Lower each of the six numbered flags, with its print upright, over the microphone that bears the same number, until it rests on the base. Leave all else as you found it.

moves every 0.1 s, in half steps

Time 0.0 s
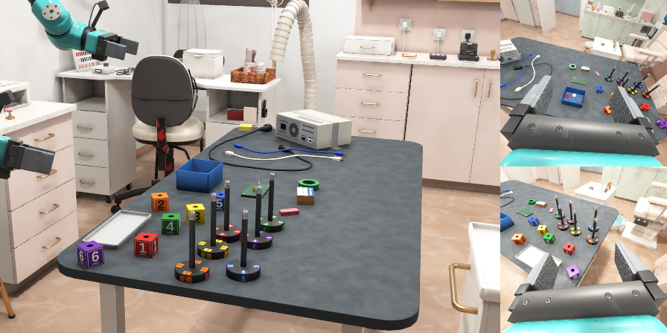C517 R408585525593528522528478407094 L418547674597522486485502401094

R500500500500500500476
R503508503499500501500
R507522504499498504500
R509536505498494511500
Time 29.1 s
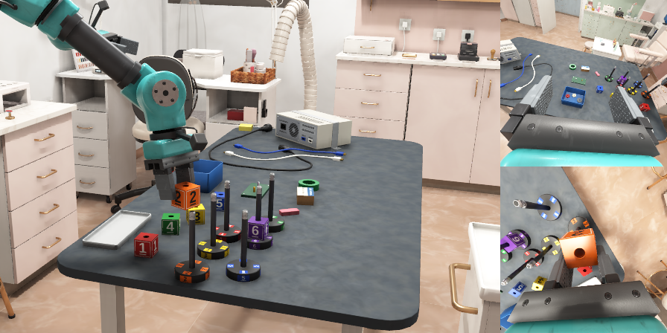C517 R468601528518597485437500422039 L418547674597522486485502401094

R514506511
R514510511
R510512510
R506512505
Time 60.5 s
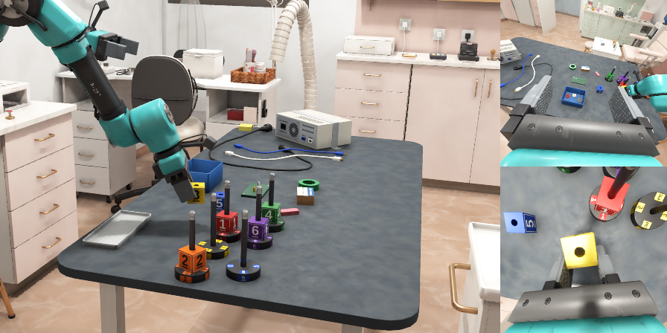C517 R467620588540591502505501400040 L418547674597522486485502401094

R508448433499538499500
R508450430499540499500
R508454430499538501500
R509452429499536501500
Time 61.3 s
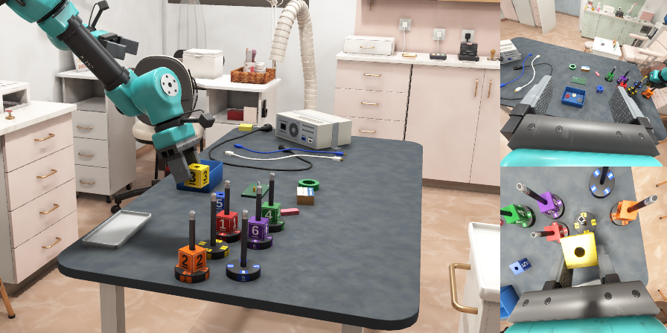C517 R470601561537592485462500408040 L418547674597522486485502401094

hold
hold
hold
R522504491
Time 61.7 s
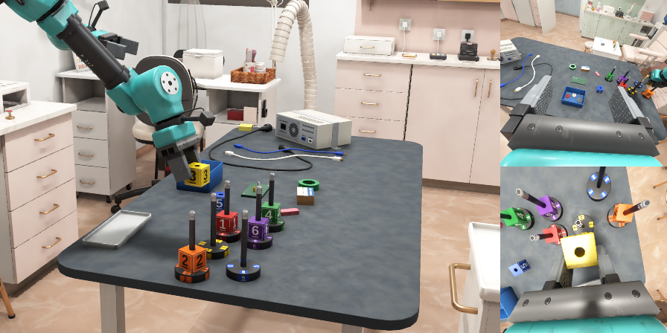C517 R471601560537591484461499408040 L418547674597522486485502401094

R543508483501500499500
R545512484
R532510489
R518512495500500500500
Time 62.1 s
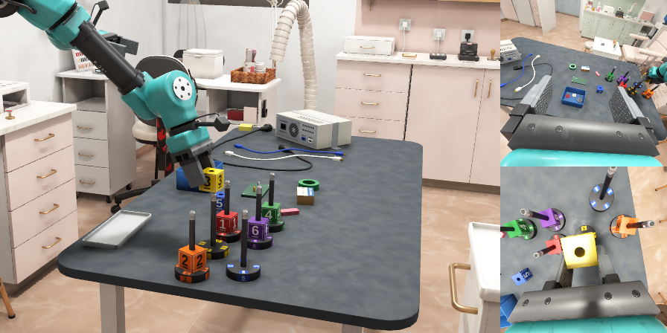C517 R479603557538591484461500408040 L418547674597522486485502401094

R507510498
R500512500
R499514499
R500510500
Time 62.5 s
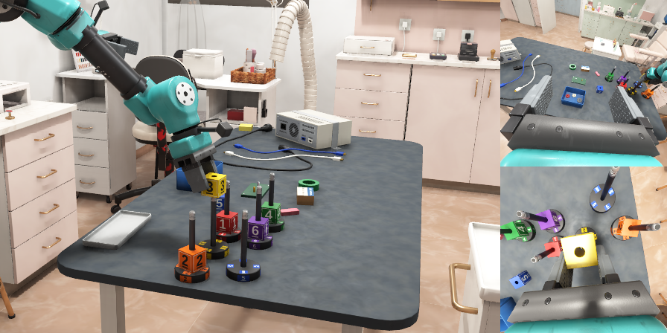C517 R480605557538591484461500408040 L418547674597522486485502401094

hold
hold
hold
R500510500
R500524500
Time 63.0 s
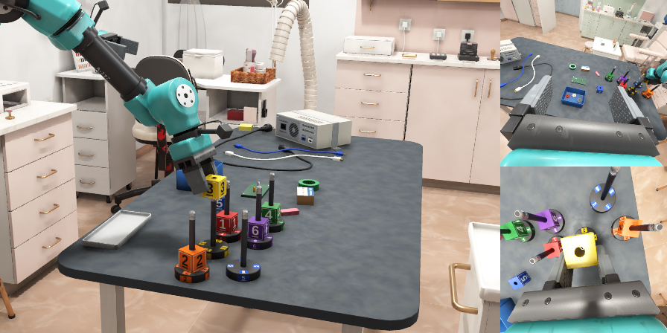C517 R480607557538591484461500408040 L418547674597522486485502401094

R500542500
R500554500
R500566500
R500570500
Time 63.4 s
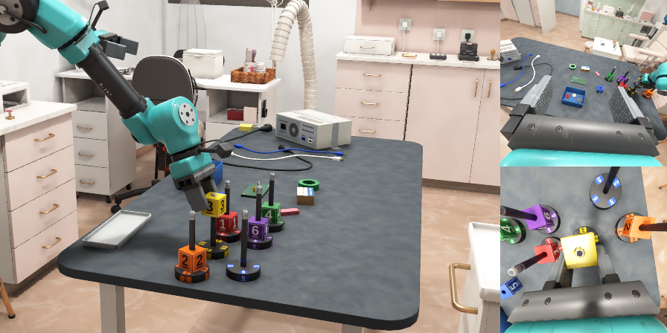C517 R480618557538591484461500408040 L418547674597522486485502401094

R501570501
R500560500
R500546500
R500534500
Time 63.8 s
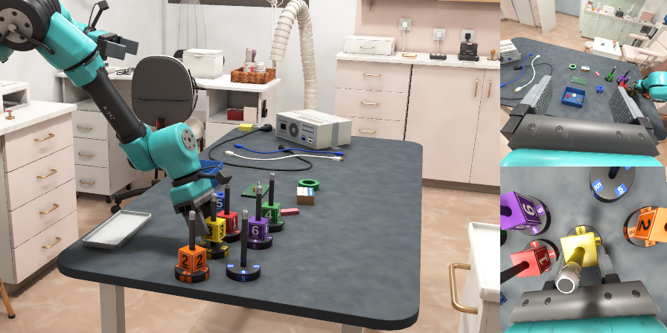C517 R480631557537591484461500408040 L418547674597522486485502401094

R501524499
R500516500
hold
hold
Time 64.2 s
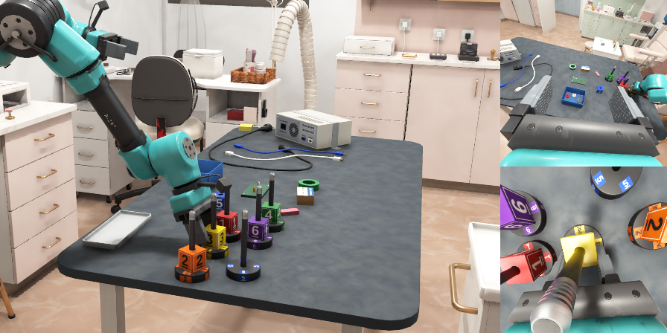C517 R480635557537591485461500408040 L418547674597522486485502401094

R500500500500500500522
hold
hold
hold
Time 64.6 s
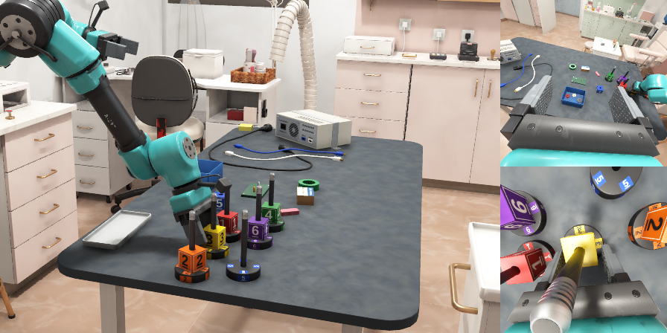C517 R480635557537591485461500408060 L418547674597522486485502401094

hold
hold
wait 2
R490488505
R481474512500500500508
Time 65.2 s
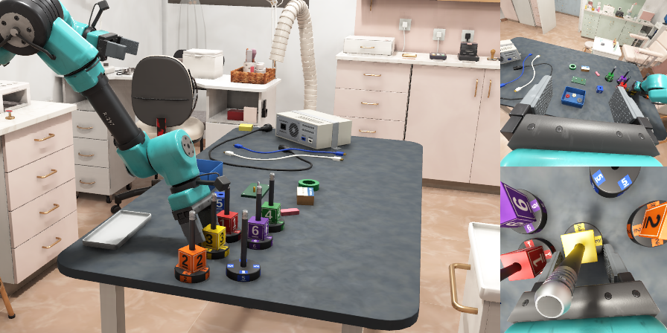C517 R478633558537591485461500408062 L418547674597522486485502401094

R473464532
R472460553500498500500
R478464579500494500500
R489474597500490500500
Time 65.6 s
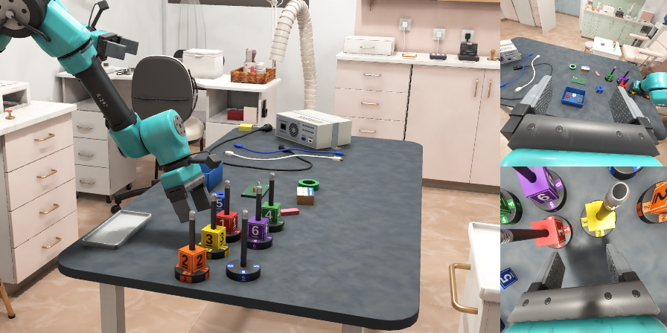C517 R473625571538591486464500407070 L418547674597522486485502401094

R498484605500486500500
R501486608500484500500
R503490607500484500500
R506492607500484500500
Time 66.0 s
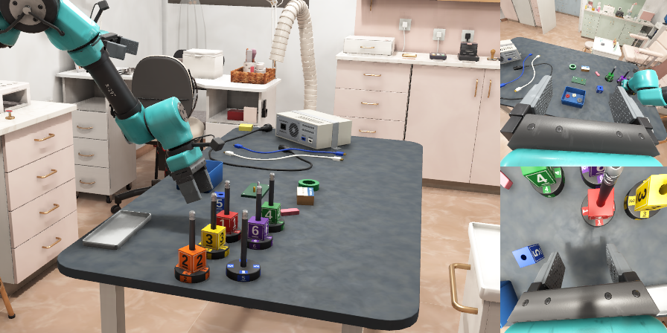C517 R473622595540591490475500403070 L418547674597522486485502401094

R508496606501484501500
R509498607501484501500
R510504606500486500500
R511512593500490500500
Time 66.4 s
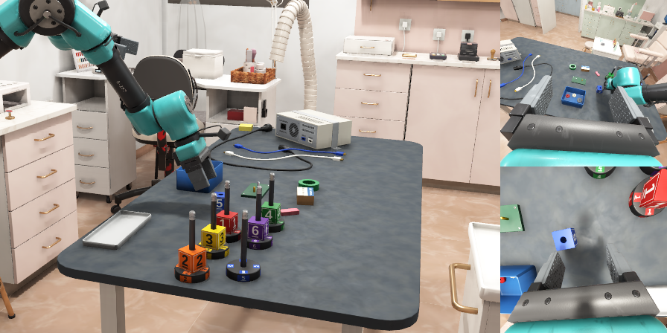C517 R475623618540591494486500401070 L418547674597522486485502401094

R511520565500494500500
R510522536
R506514514
hold
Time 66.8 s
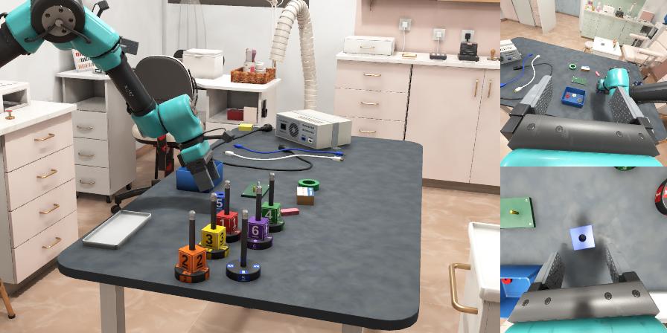C517 R477626625540591495488500401070 L418547674597522486485502401094

hold
hold
R501516499
R504534498500498500500
R510548498
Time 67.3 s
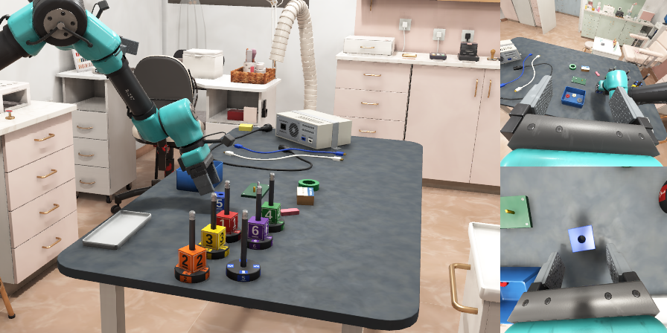C517 R477630625540591495488500401070 L418547674597522486485502401094

R513550498500500500486
R511542497
R507526498
R504514498
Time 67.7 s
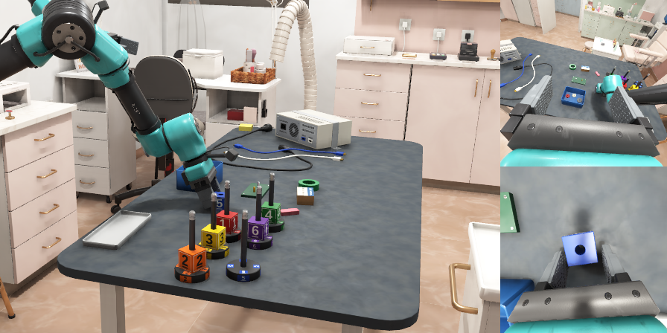C517 R480639625540592495488500401056 L418547674597522486485502401094

hold
hold
R500500500500500500460
R500500500500500500460
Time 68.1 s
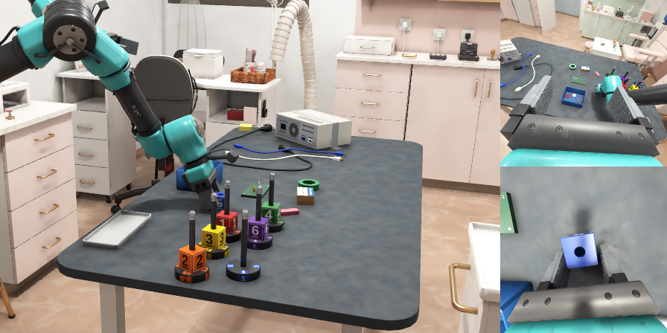C517 R480639625540591495488500401047 L418547674597522486485502401094

R500500500500500500460
R500500500500500500460
hold
hold
R500484500
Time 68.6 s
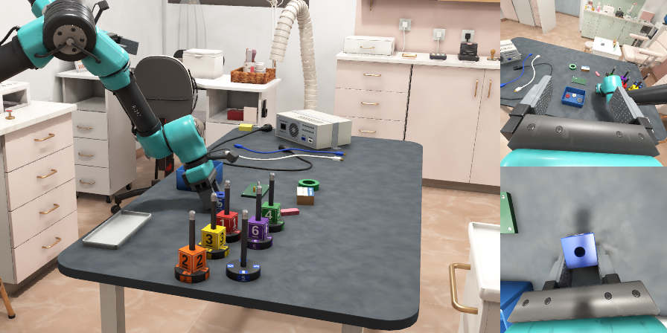C517 R480639625540591495488500401040 L418547674597522486485502401094

R499464499
R500436494500502500500
R500416486500506500500
R499404472500510500500
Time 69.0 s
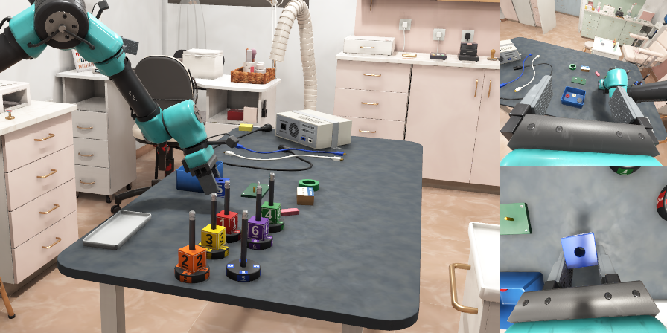C517 R480626623540591495486500401040 L418547674597522486485502401094

R500408456499514501500
R501418441499518501500
R500430426500520500500
R500444412500520500500
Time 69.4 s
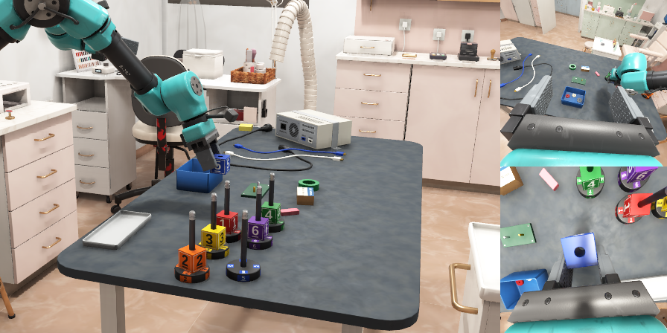C517 R480608610539591490474500403040 L418547674597522486485502401094

R500454404499520501500
R501468400499520501500
R501476397499520499500
R502482395499520499500
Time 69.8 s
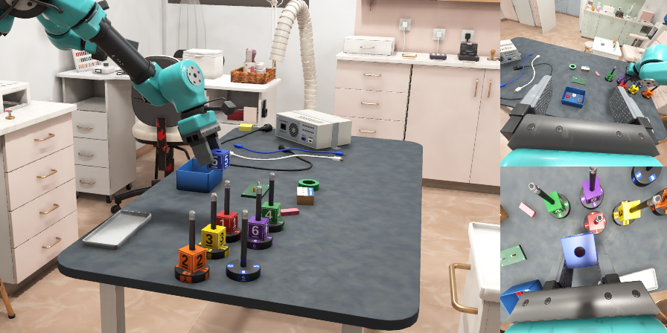C517 R480600588537591484460500409040 L418547674597522486485502401094

R504486397500518500500
R505490395500520500500
R507494396500520500500
R511494395500520500500
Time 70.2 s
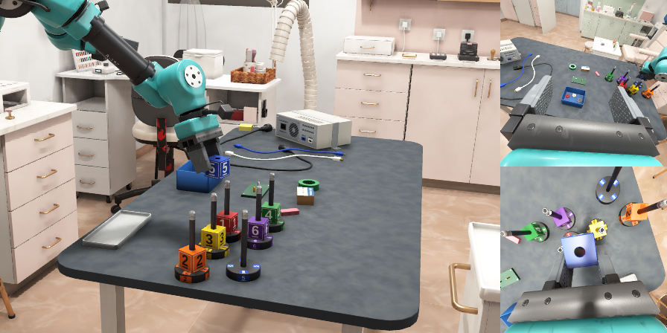C517 R481598565534591479447500415040 L418547674597522486485502401094

R515498396500518500500
R522506403497514500500
R530510416497510500500
R529512437
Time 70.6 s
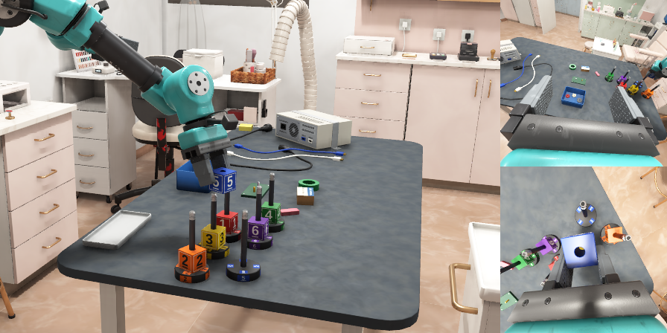C517 R486599544532591474438500422040 L418547674597522486485502401094

R524514462
R514508485
R504502496500500500500
R500498500
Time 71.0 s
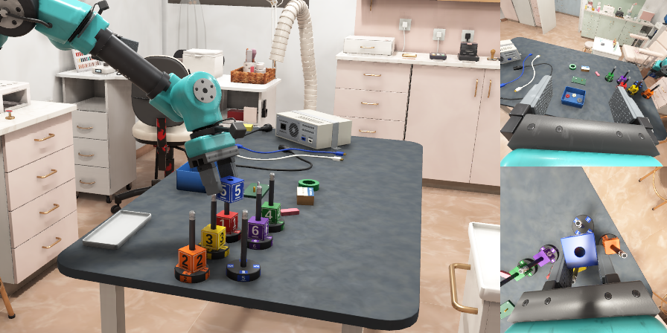C517 R490601539531591474437500422040 L418547674597522486485502401094

hold
hold
hold
R519504488501500499500
R537506475
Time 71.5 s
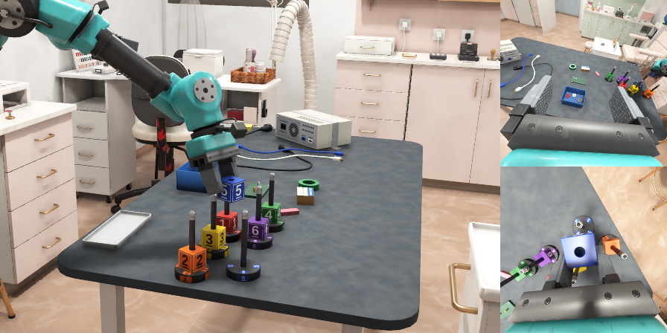C517 R491601538532591475437500422040 L418547674597522486485502401094

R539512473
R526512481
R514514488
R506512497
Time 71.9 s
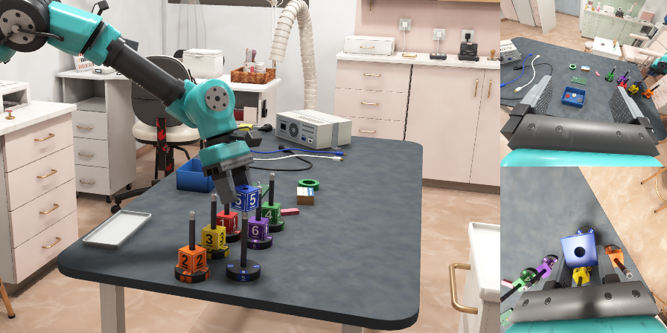C517 R497604533532591475437500422040 L418547674597522486485502401094

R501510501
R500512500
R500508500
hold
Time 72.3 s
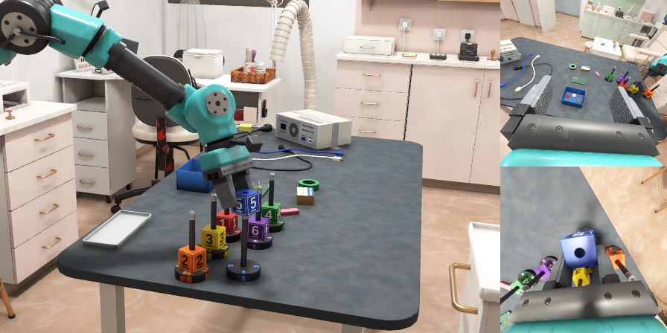C517 R497606534532591475437500422040 L418547674597522486485502401094

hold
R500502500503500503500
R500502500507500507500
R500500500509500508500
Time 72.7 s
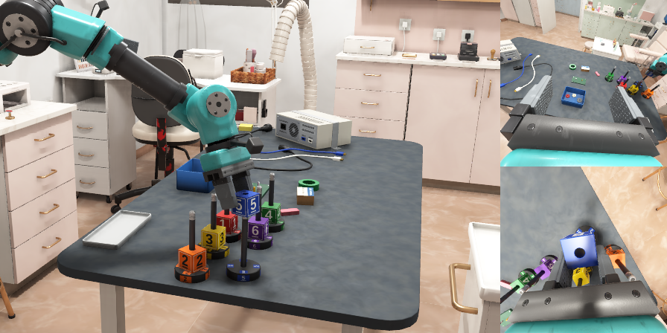C517 R497606533530593477437501422040 L418547674597522486485502401094

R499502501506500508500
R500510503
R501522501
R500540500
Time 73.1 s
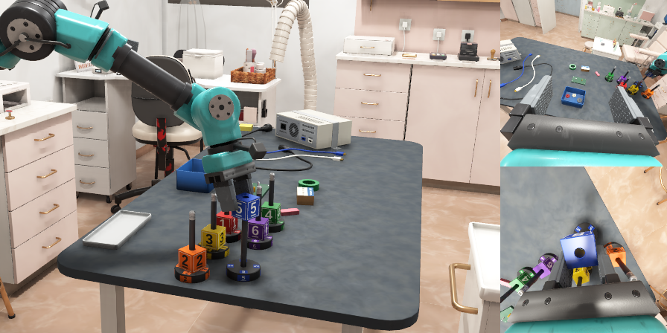C517 R497608534526594479437500423040 L418547674597522486485502401094

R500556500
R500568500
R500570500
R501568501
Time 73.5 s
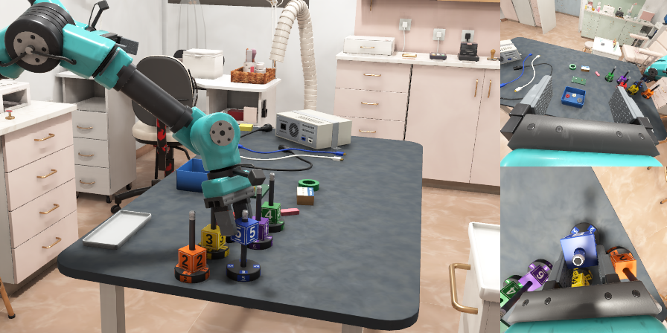C517 R497622534526594479437500423040 L418547674597522486485502401094

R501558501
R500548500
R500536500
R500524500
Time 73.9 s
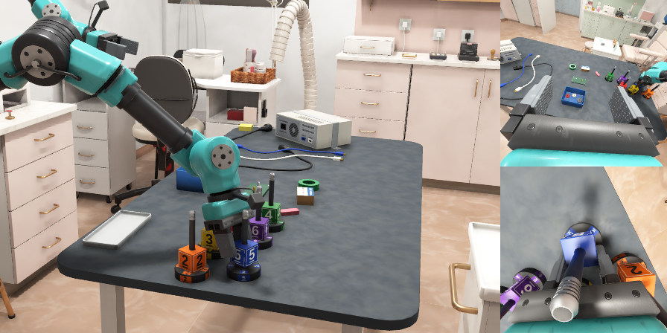C517 R497633534526594479437501422040 L418547674597522486485502401094

R500514500
hold
hold
R500502500500500500522
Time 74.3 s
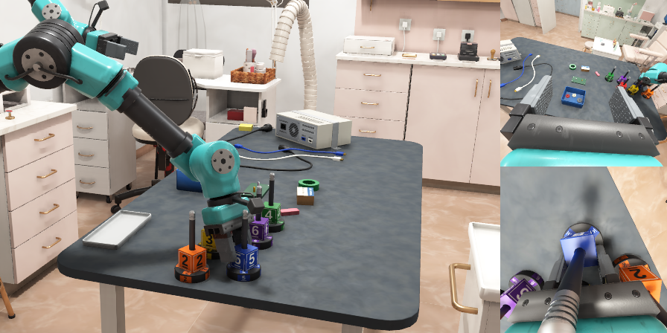C517 R497635534526594479437501422040 L418547674597522486485502401094

hold
R500502500
hold
hold
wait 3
